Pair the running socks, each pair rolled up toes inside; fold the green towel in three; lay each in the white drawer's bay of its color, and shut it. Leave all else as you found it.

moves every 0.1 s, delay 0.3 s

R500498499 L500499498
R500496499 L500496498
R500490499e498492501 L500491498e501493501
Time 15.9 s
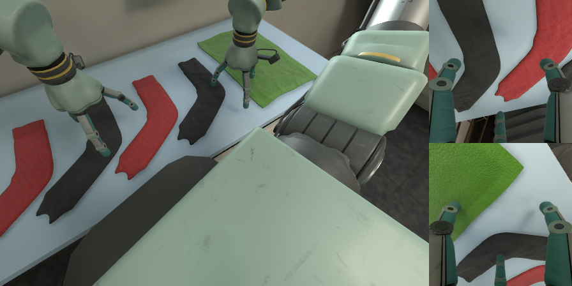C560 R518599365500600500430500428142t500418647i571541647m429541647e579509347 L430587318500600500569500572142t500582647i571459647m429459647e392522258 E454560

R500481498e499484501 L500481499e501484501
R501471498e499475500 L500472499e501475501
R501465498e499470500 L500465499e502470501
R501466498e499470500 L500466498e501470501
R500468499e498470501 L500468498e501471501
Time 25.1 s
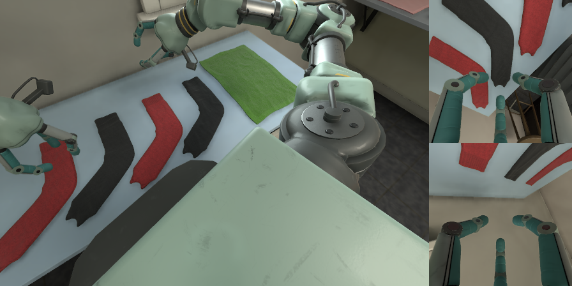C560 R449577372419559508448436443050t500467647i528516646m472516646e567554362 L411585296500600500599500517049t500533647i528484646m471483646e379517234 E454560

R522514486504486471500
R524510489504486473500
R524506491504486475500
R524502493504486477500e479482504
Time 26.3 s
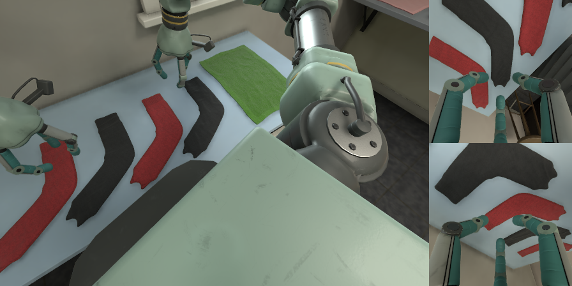C560 R470588364484599497447489416050t500467647i528516646m472516646e550538367 L411585296500600500599500517049t500533647i528484646m471483646e379517234 E454560

R509493500502494493500
R507494500502496494500
R505495499501497496500
hold
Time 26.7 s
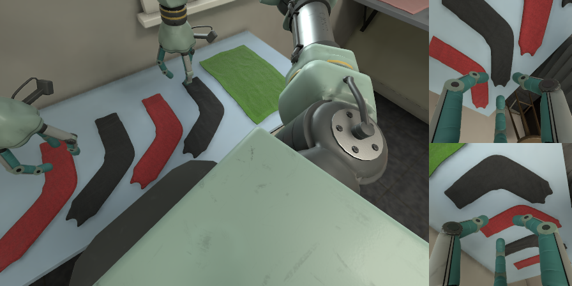C560 R474586365495600499454497411050t500467647i528516646m472516646e547535367 L411584296500600500599500517049t500533647i528484646m471483646e379517234 E454560

hold
hold
R500498499
hold
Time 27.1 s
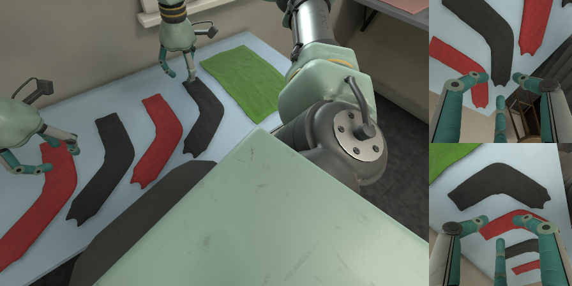C560 R476585365500600500457500410050t500467647i528516646m472516646e546533367 L411584296500600500599500517049t500533647i528484646m471483646e379517234 E454560

hold
E504500
E524498
E556494
E590491
E615488
E620488
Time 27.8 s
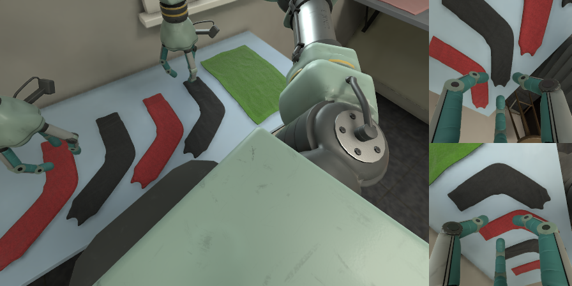C560 R478585366500600500455500411050t500467647i528516646m472516646e548533366 L412585298500600500599500515049t500533647i528484646m471483646e379517236 E455560

E605489
E572493
hold
hold
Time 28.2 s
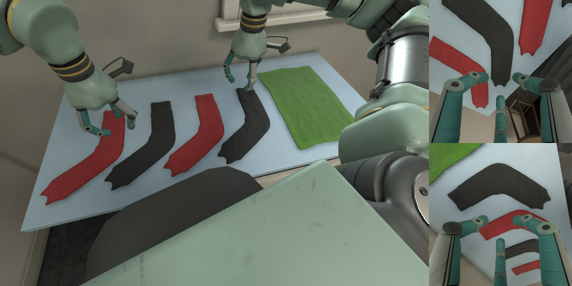C557 R530586363500600500424500435050t500467647i528516646m472516646e595534336 L442585326501600500597500476049t500533647i528484646m471483646e388518281 E478557

hold
hold
hold
hold
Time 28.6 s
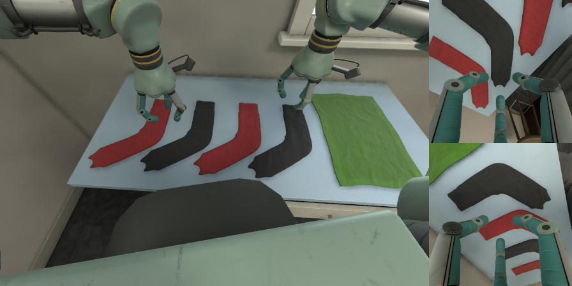C556 R560586351500600500411500455050t500467647i528516646m472516646e616534309 L466585336501600500588500453049t500533647i528484646m471483646e402518306 E492556

R505503506 L510501496
R512507515500501500500t500501500i499500500m501500500 L522504493500501500500i499500500
R522514527 L540508489i500500501m501500500
R529519536500502500500 L553512486500502501500i500500501
R534523542501502499500i499499500m501499500 L562514484i501500500
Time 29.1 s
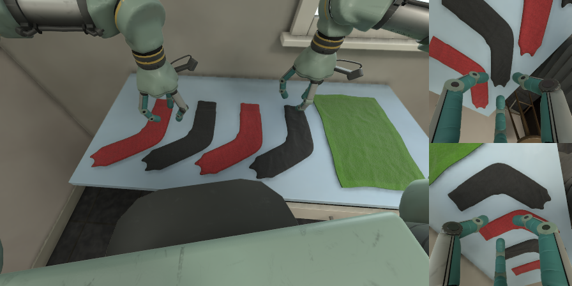C556 R561586352500600500410500456050t500467647i528516646m472516646e617534309 L468586336501600500588499452049t500533647i528484646m471483646e403518307 E492556

R536524545501502499500t500501500 L565514483i499501499m499500500
R536525545501502499500 L566514482500501500500t500499500m500501500
R535526544501503499500 L565514482t500499500m499500501
R532532540 L565514482500502499500t500496499i495503499m504502499
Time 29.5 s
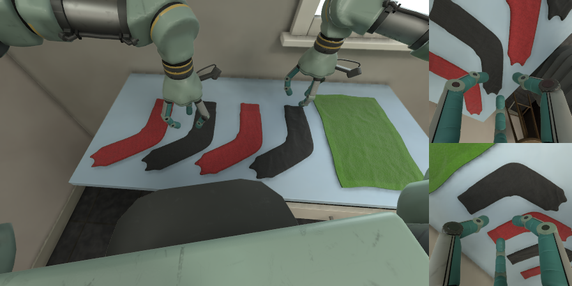C556 R570592362500600499410499457048t500468647i527516646m473516646e617538310 L483589332500600500587500451049t500533647i528484647m472483646e414520313 E492556

R528538534501503500500 L566514482t500499500i499500500m502501500
R520540524 L566514482t500497499i497502499m504502499
R512536514 L566514481t500501501i502499501m500500501
R505524506 L566514482501502500500
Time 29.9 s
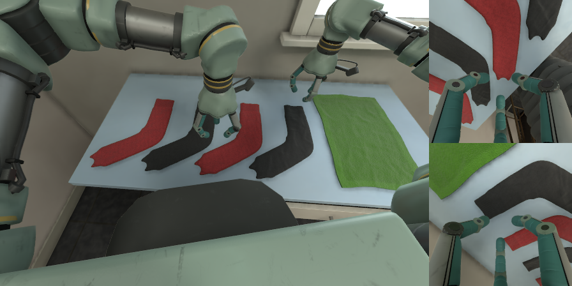C556 R580601376500600500408500460046t500469647i527516646m473516646e613544313 L503594327499600500587500450045t500530646i526485646m473484646e432523318 E492556

L565516481
L561523483
L554531485e557529493
L539535489500501499500e542532495
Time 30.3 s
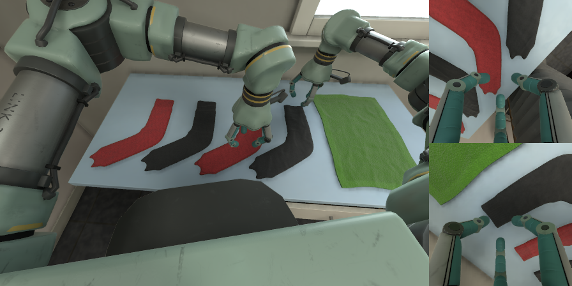C556 R584612381500600500408500461046t500469647i527516646m473516646e611551315 L523599322499600500586500449045t500531647i526485647m474485647e452526319 E492556

L524534492e527530497
L511524496e513522499
hold
hold
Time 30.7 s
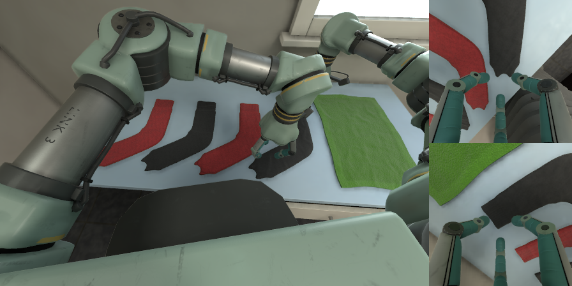C556 R584613381500600500408500461046t500469647i527516646m473516646e610552315 L539608318499600500585501448046t500531647i527485647m473485647e469533318 E492556

hold
hold
L499499498
R499499499 L499500498
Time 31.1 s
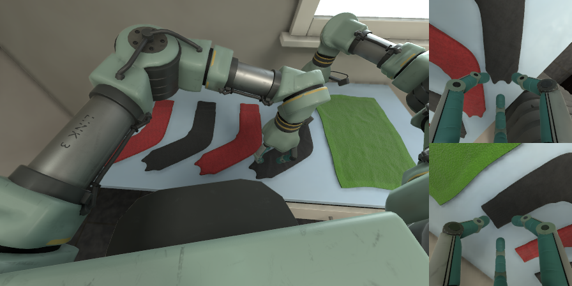C556 R584613381500600500408500461046t500469647i527516646m473516646e611552315 L541613318500600500585500447046t500531647i527485647m473485647e473539317 E492556

R499503499 L499504498
R499509498500499499500 L498509498
R499517498 L498517498
R500523498500498500500 L498523497
R500527498500498500500 L499527497
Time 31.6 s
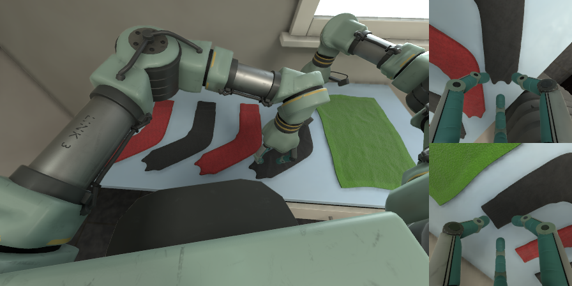C556 R584614381500600500408500461046t500469647i527516646m473516646e610552315 L541614318500600500585500447046t500531647i527485647m473485647e472539317 E492556

R500528498 L499529497
R499527498 L499527498
R499525498 L499526498
R499522499 L498523499
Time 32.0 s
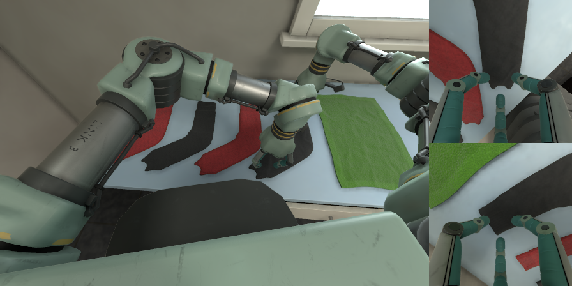C556 R584621381500600500409500459046t500469647i527516646m473516646e610555315 L541621317500600500585500447046t500531647i527485647m473485647e473543318 E492556

R499519498e495509503 L499520499
R499513499 L499513499
L499508498
Lm499500500
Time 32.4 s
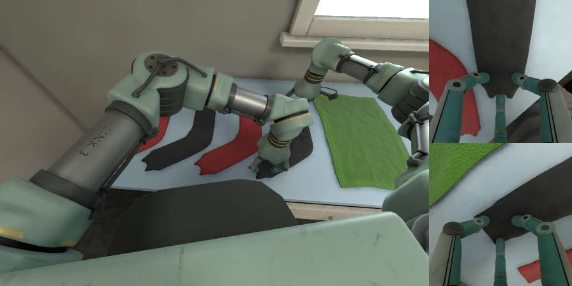C556 R584629381500600500409500459046t500469647i527516646m473516646e609560315 L541629317500600500585500447046t500531647i527485647m473485647e474549317 E492556

Ri500501501m500501501 Lt500501500
hold
hold
Ri500502502m499501501 Lm498500501
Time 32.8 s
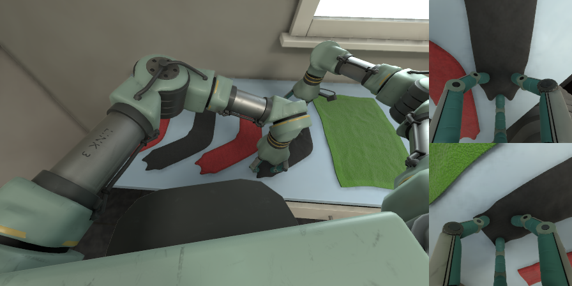C556 R585630382500600501409501459045t500469647i527515646m473515646e609560317 L542630318501600501585500448045t500530646i527485646m474484646e474550319 E492556

R500506498m499502501 L498506499t500502501
R500503498 L498503499
R500502497t500505500i496499501m503499501 L499502499t500497501i497502501m502502501
R500502496500499500500m504498501 L500502500m503502501
R499502494t500505500i494497500m504498500 L501502500t500493500i495503500m506503500
R500502493t500505500m504498500 L501502500t500493498i491505497m509505497
R499502492t500510500i490494500m510495500 L501502500t500486495i482511492m518510492
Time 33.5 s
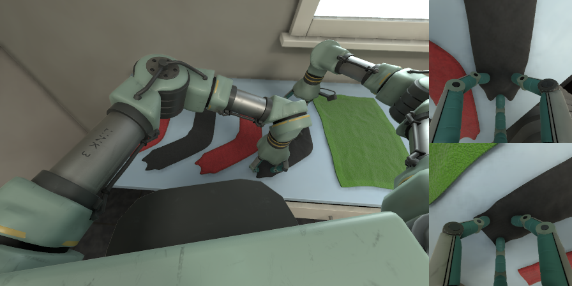C556 R585629382500600500409500459044t500470647i527515646m474515646e609560317 L541630318500600500585500447044t500530646i526485646m474485646e474550318 E492556

R499502492t500506498i493496497m509495497 L501502500t500482491i477514487m523514487
R499502491t500513494i483490492m518490491 L502501500t500485494i481511490m518511490e502507499
R500502492t500519490i477487486m523487485e502501498 L502499500t500490496m512507494e503508499
R500500493t500516493i481489489m519489489 Le503507499
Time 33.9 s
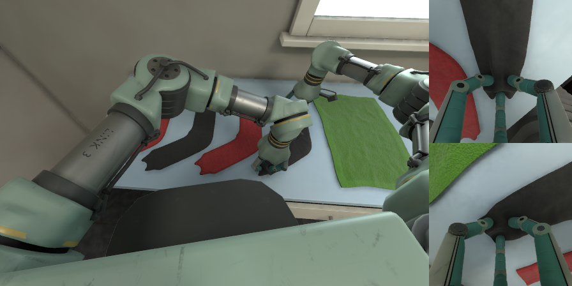C556 R584629380500600501409500458030t500478646i520512646m479512646e610559315 L542630318500600500585500447023t500521644i517490644m483490644e475550318 E492556

R499497495t500510496i487493493m513493493 Lt500492497i488506494m512505494
Rt500510495i487493492m514492492 Lt500491496i487506493m512506493
Ri486492491m515492491 Lt500490496i486507493m513506493
Rt500511495 L499499499i486507492
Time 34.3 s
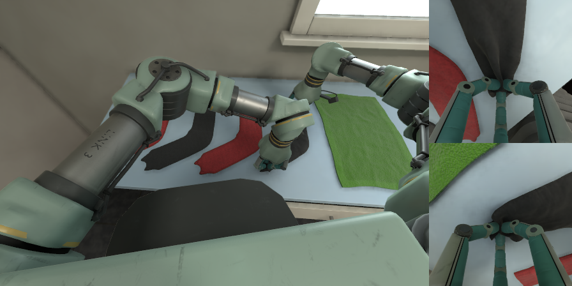C556 R584630378500600500409500458004t500490642i508504641m491504641e612559313 L542630318500600500585500447004t500512641i509496640m492496640e475551317 E492556

Lt500490495m514507492
R499494499t500512494 L500495499t500489494i485508491
R499487499i485492490m516491490 L500488499m515507491
R499476499 L500476499
R500464499 L499465499t500488494
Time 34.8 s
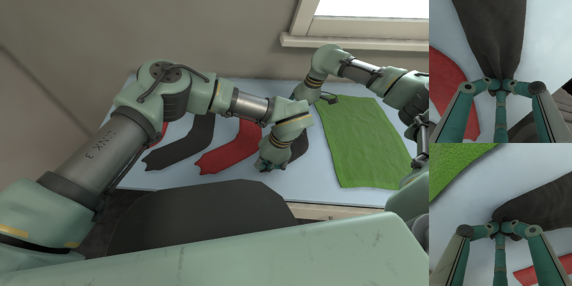C556 R584630378500600500409500458003t500490643i508504642m491505642e612559313 L543630318500600500585500447004t500511643i508496642m492496642e475552317 E492556

R500457498 L499457499
R500455498 L499456498i484508490
R499463498 L499463498m515508490
R499476498 L499476499t500488494m516508490
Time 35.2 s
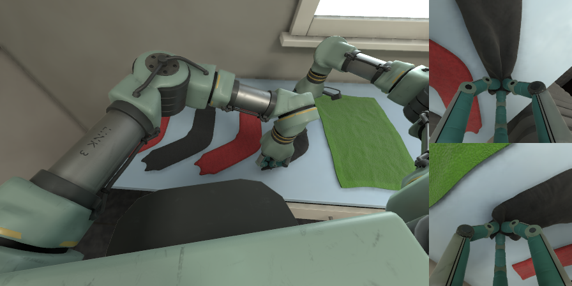C556 R584624378500600500409500458003t500490643i508504642m492504642e612557313 L543624318500600500585500447003t500511643i508496642m492497642e474548317 E492556

R499487499
hold
Lt500487493i483509489
hold
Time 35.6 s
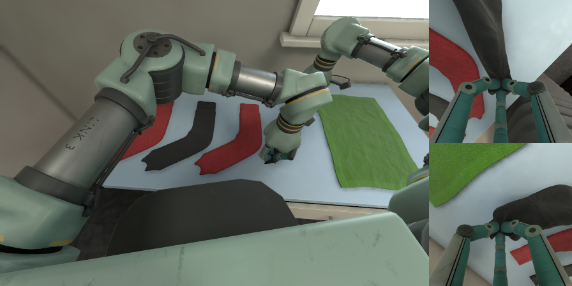C556 R584613377500600500409500458003t500490643i508504642m492504642e613552313 L543613318500600500585500447003t500511643i508496642m492496642e474540317 E492556

hold
Lm517509489
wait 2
R490491499 L490491499
R479482500 L479482500t500486493e482491505
R462472500 L463472501e464483508
R448467500500499500500 L449468500i482509489e451482510
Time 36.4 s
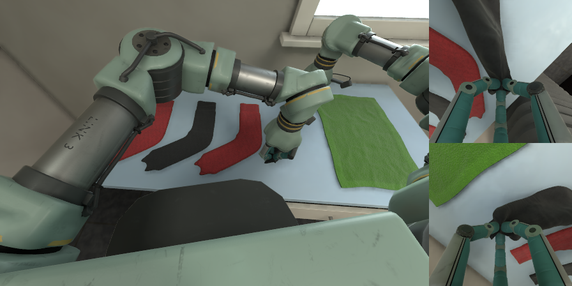C556 R584613378500600500409500458003t500490643i508504642m492504642e613551313 L543613318500600500585500447003t500511644i509496643m492496643e474540317 E492556

R437471499 L437472499t500486492e441481509
R431479498 L431479498i482510488e435485507
R427489496500499500500 L427489496m518510488e432490504
R426495495500499500500 L426495496e429496501
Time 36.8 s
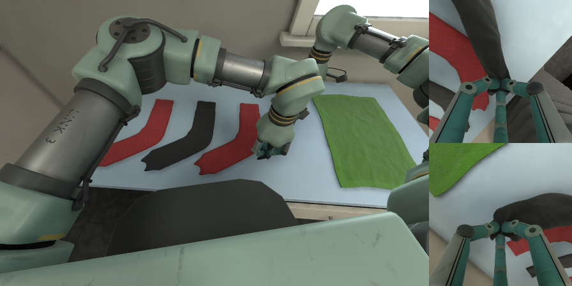C556 R576607378500600500409500458003t500490643i508504642m492504642e610548316 L534607319500600500585500447003t500510644i509496643m492496643e465535319 E492556

R425498494 L426498495
R425499494500499500500 L425500495
R424499494500498500500 L425501494i481510488
R424500494 L425501494
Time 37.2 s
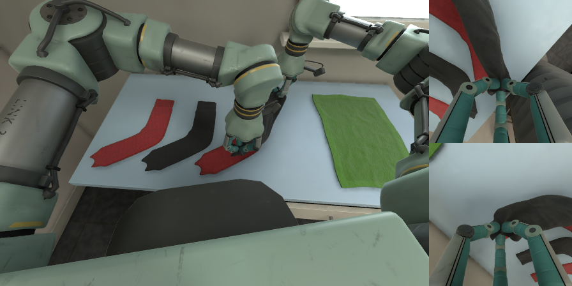C556 R555602378500600500410500457003t500490643i508504642m492504642e600544323 L514602318500600500585500447003t500511644i508496643m492496643e444531321 E492556

R425500494 L425501494
R425502495 L426502495t500485492
R427507497500499500500 L428508497i481510487
R430516499 L431516499
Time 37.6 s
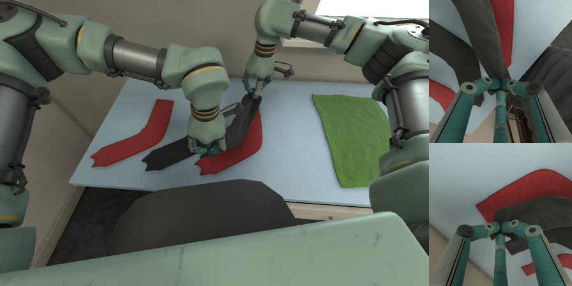C556 R533602376500600500410500456003t500490643i508504642m492504642e586543330 L491603317500600500585500448003t500511645i508496644m492496643e422531318 E492556

R440531505 L441531505
R450544511501499501500 L451544511
R457552518501498501500 L458552518
R461553522 L461553522
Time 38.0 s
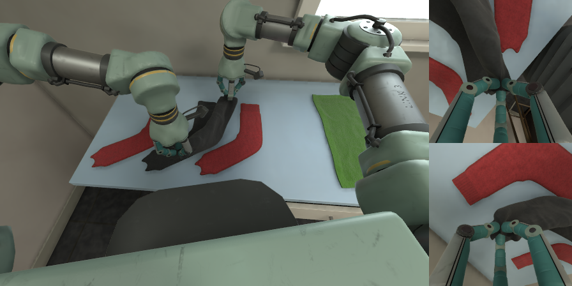C556 R511604376501600500411500455003t500490643i508504642m492504642e568543336 L470605317500600500585500447003t500511645i508496644m492496644e402531310 E492556

R468545520 L468545520m519510487
R477535515i485492490 L476535515m518510487
R488521509t500508496i490495494m511494494 L485521507t500490494i487507492m513507492
R496510506t500497501i501501501m499501501 L493511502t500500499i498500499m501500499
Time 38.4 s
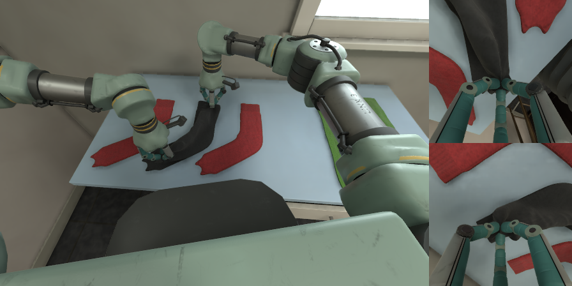C556 R496619381500600500411500454003t500490643i508504642m492504642e551554337 L456619321500600500585500447003t500511645i508496644m492496644e391540304 E492556

R500503505t500485503i514509504m487508504 L497503499t500515502i513491503m486491503
R501500505t500489503i511507504m490507504 L498500498t500508502i508494503m492494503
R501499504t500483502i517510503m483510503 L498499498t500515502i516490503m485490503
R501499504t500495501i506503501m494503501 L498499498t500504500i506497501m495497501
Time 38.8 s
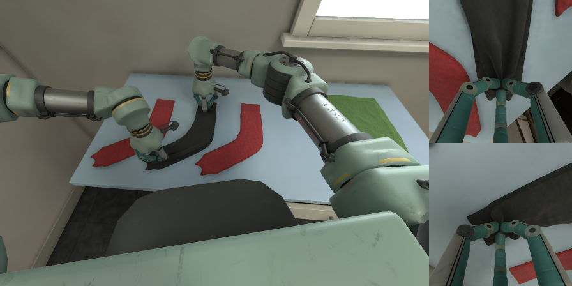C556 R490628385500600500412500453004t500489644i509504643m491505643e541560336 L449628325500600500585500447004t500511645i509496644m492496644e388545302 E492556

R501498504t500490500i509505500m490505500 L498499498t500510500i510494500m490494500
R501496504t500490500i510506500m490506500 L498497497t500513500i511493500m488493500
R501487502t500490500 L499487498t500512500m489494500
R501473501 L500474498i507496500
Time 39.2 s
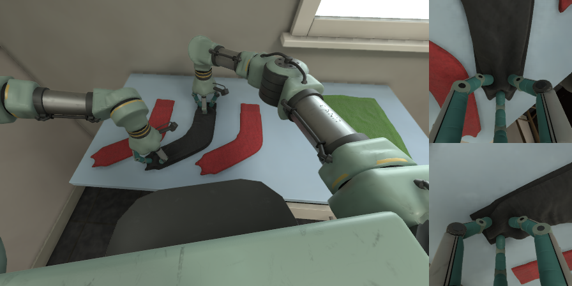C556 R490628387500600500412500453038t500472647i523513647m477513647e538561335 L448628325500600500585500447034t500525647i521488647m479488647e387545301 E492556

R501455499500500500500 L501455499
R502443499 L501443499
R502443498e498466502 L501442498
R502451498 L501451498
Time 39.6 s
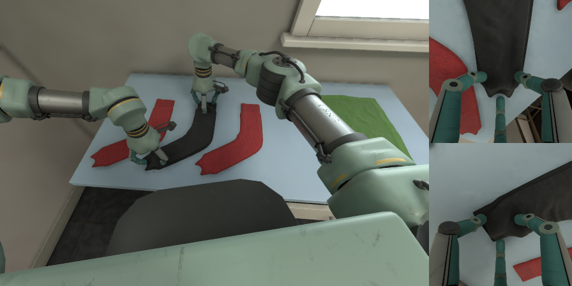C556 R490626388500600500412500453058t500463647i532519647m468519647e537559335 L448626324500600500585500447058t500537647i531481647m468482647e386543301 E492556

R502467498 L501467498
hold
hold
R501497498
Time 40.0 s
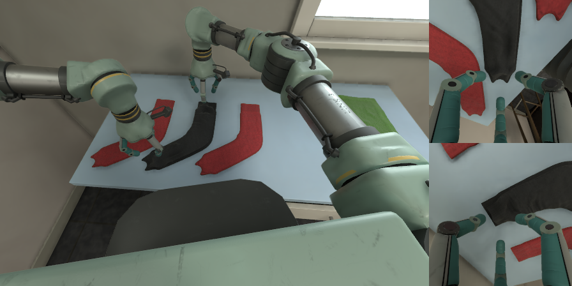C556 R490610388500600500412500453060t500462647i533519647m467519647e538550336 L447610324500600500585500447060t500538647i532481647m467481647e385533298 E492556

hold
hold
hold
hold
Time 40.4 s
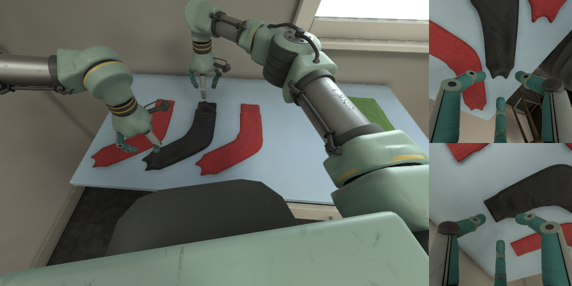C556 R490606388500600500412500453060t500462647i533519647m467519647e538547336 L447606324500600500585500447060t500538647i533481647m467481647e385531298 E492556

R502499498 L502499499
R503499498 L503499500
hold
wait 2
R502498498
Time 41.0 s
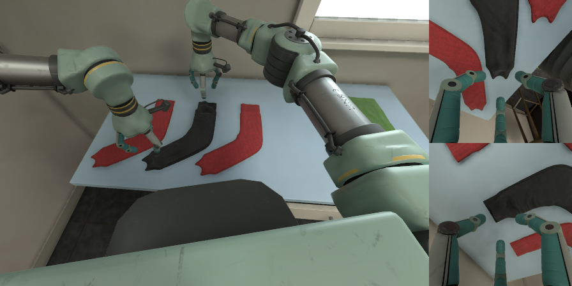C556 R490606388500600500412500453060t500462647i533519647m467519647e539547336 L448606324500600500585500447060t500538647i533481647m467481647e385531298 E492556

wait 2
B501502500
B503511500
B507525500
L497500499 B512540499
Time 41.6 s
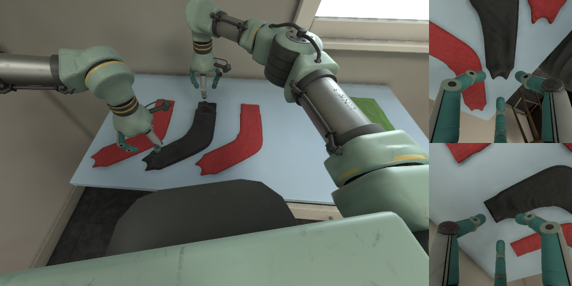C556 R490606388500600500412500453060t500462647i533519647m467519647e539547336 L448606325500600500585500447060t500538647i533481647m467481647e385531298 E492556

B516551499
B517557500
B517559500
B516555499
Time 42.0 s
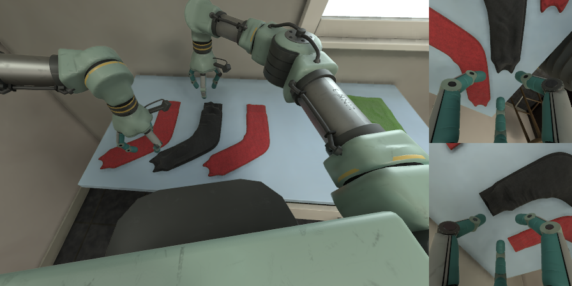C556 R489606388499600500412500453060t500462647i533519647m467519647e539547336 L447606325499600500585501447060t500538647i533481647m467481647e385531298 E492556

B514546499
B510533500
B506518500
hold
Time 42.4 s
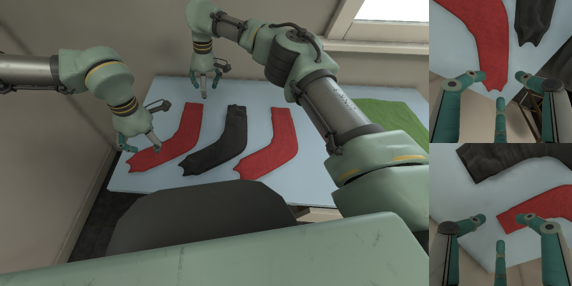C556 R491606388501600500412501453060t500462647i533519647m467519647e543547336 L448607324501600500585500447060t500538647i533481647m467481647e389531297 E492556

hold
hold
hold
hold
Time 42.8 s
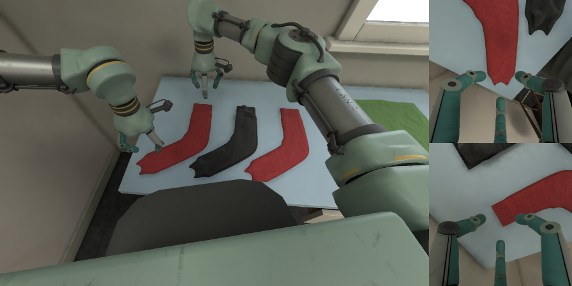C556 R492606388500600500412500453060t500462647i533519647m467519647e542547336 L449607324500600500585500447060t500538647i533481647m467481647e387531298 E492556

hold
hold
hold
hold
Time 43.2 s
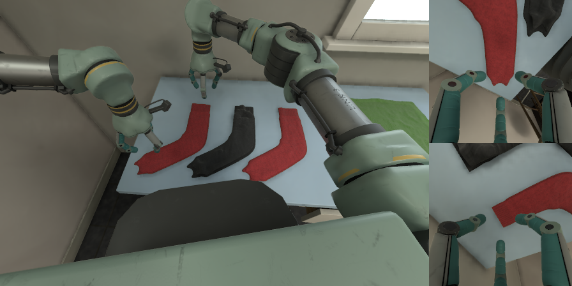C556 R490606388500600500412500453060t500462647i533519647m467519647e539547336 L448606325500600500585500447060t500538647i533481647m467481647e385531298 E492556

R514498496t500501500i499499500m501499500 L514498497m501500500
R527499495 L526499496t500499500i499501500m502501500
R546499493t500504499i495497499m505497499 L546499494t500496499i494504498m506503498
R562499493t500502500i497499500m502499500 L561499493t500497500i498501500m502501500
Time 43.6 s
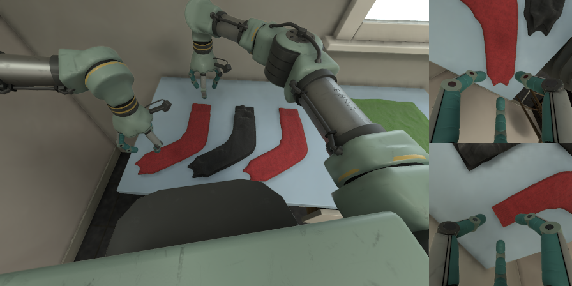C556 R490606388500600500412500453060t500462647i533519647m467519647e539547336 L448606324500600500585500447060t500538647i533481647m467481647e385531298 E492556

R572499491500501500500t500504499i495497499m505497499 L572498491t500496499i495503499m505503499
R576498490t500502500i499500500m501499500 L576499490t500499501i500500501m500500501
R577498490t500504499i496498499m505497499 L576499490t500497499i496503499m504503499
R576498490499501500500t500501501i500500501m500500501 L575499490t500499500i500500501m500500501
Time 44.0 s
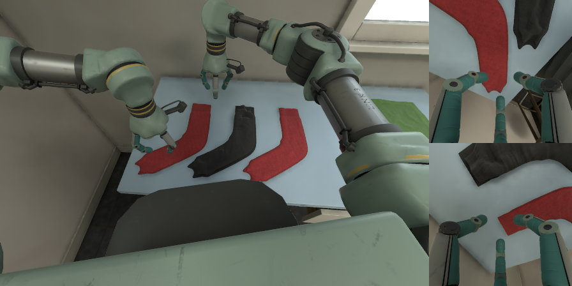C556 R503606387500600501412500453053t500465646i530517646m470517646e552547337 L461607323500600500585500447053t500535646i529483646m470483646e393531304 E492556

R576499490t500503499i496497499m504498499 L575499490t500497499i496502499m504502499
R575499490t500501501i500500501m500500501 L575499489t500499501i500500501m500500501
R576499490500501500500t500503499i496498499m505497499 L576499490t500498500i496502499m504502499
R575498490t500499501i501501501m499501501 L575499489500499500500t500500501i501499501m499500501
